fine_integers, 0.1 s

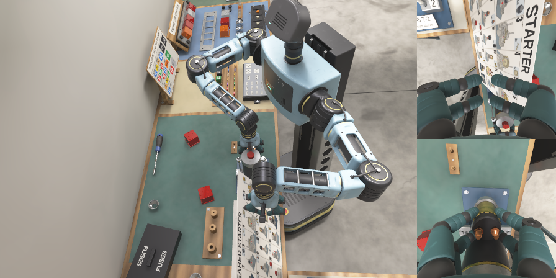R 280 56 914, -3 1 -100, -89 46 3, 23, tips 20 -19 128, 19 20 130, -19 16 129, -19 -16 129. L 402 378 1080, 0 0 -100, 81 -59 0, 11, tips 19 14 109, 19 -14 109, -19 -13 109, -19 13 109. Base. Camera 622 779 2124, -14 -59 -80, -89 43 -16
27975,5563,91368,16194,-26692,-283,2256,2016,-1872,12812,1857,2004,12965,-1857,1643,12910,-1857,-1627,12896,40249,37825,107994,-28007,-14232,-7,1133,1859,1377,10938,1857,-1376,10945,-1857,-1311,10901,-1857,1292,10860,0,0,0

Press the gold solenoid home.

27966,5554,91423,16167,-26723,-294,2216,1963,-2083,12814,1857,2208,12965,-1857,1853,12917,-1857,-1841,12901,40229,37813,107989,-28002,-14228,-20,1183,1859,1373,10943,1857,-1418,10936,-1857,-1249,10836,-1857,1315,10876,5,12,-1
